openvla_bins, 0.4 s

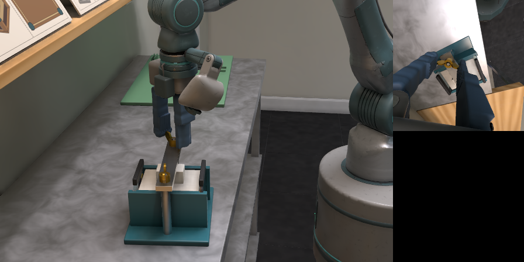R -28 16 1036, 3 91 42, 69 29 -66, 44. Base. Camera 574, -2 -91 -41

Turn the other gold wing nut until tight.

124 129 126 129 179 152 97 128 128 128
